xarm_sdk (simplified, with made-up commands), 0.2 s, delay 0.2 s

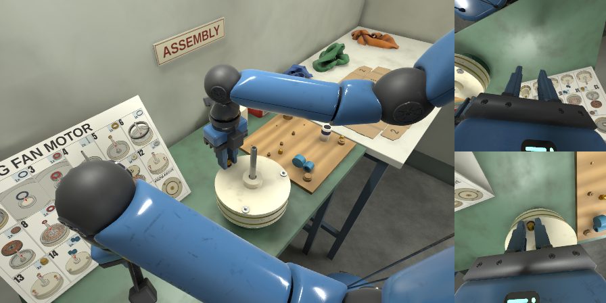R 535 50 122, 0 -1 -100, -13 -99 1, 21. L 440 340 176, 13 -7 -99, 50 87 0, 34. Base. Camera 198 372 618, 51 -49 -71, -72 -70 -3
right.set_servo_cartesian([535.2, 50.2, 121.6, 179.4, -0.3, -7.6])
right.set_gripper_position(191)
left.set_servo_cartesian([440.2, 339.7, 176.3, -180.0, 8.5, 150.0])
left.set_gripper_position(306)
base.move(0.0, 0.0, 0.0)

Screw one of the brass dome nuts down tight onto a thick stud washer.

right.set_servo_cartesian([535.4, 50.3, 121.2, 179.4, -0.2, -7.6])
right.set_gripper_position(1)
left.set_servo_cartesian([440.1, 339.9, 176.4, -180.0, 8.5, 150.0])
base.move(0.1, 0.1, 0.0)
